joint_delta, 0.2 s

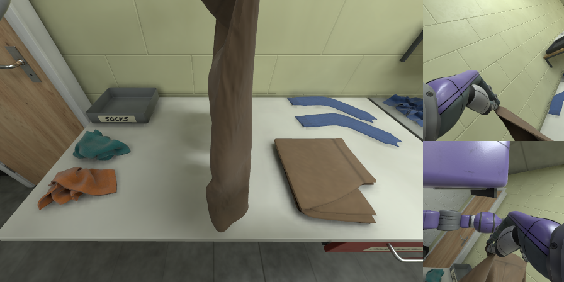R joints 116 49 -28 134 81 -61 40, 378 -28 1321, 44 63 -64, 37 52 77, 0, tips 15 37 125, 22 52 126, 3 52 126, -13 47 122. L joints 142 14 -75 50 88 -47 6, 718 -27 1322, 47 -33 -82, -67 47 -58, 0, tips 13 -44 123, 21 -47 125, 6 -52 127, -13 -47 122. Torso joints 390. Base. Head 0 45. Camera 181 0 1272, 71 0 -71, 0 -100 0

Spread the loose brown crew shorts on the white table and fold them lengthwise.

R498503503500504501498500t506543475i496474486m501487492r500500500 L500498500499499500500500t508465479i497521488m499515491r500499500 B500498500 E500500
